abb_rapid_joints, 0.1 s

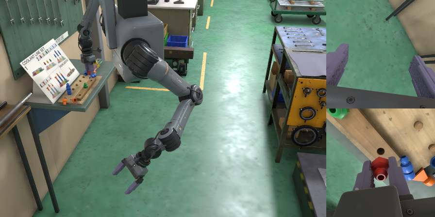R joints 10 119 -72 117 -25 5 67, 153 -599 895, 0 0 -100, 50 -87 0, 25. L joints -49 -11 47 127 -57 -22 -137, 196 379 818, 66 -7 -74, 26 -91 32, 94. Torso joints 456. Base. Camera 367 1333 1791, -30 -79 -53, -93 36 -1
T_ROB_R: MoveAbsJ [9.8,118.7,-72.4,116.5,-25.1,4.5,67.4], vmax, fine, tool0;
T_ROB_R: g_MoveTo 25.2;
T_ROB_L: MoveAbsJ [-49.1,-11.4,47.5,127.3,-57.5,-22.1,-136.8], vmax, fine, tool0;
T_ROB_L: g_MoveTo 94.0;
Set_torso [455.7];
Set_base [0.0,0.0,0.0];

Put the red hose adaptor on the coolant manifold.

T_ROB_R: MoveAbsJ [9.4,119.1,-72.4,116.2,-24.6,5.2,64.3], vmax, fine, tool0;
T_ROB_R: g_MoveTo 21.7;
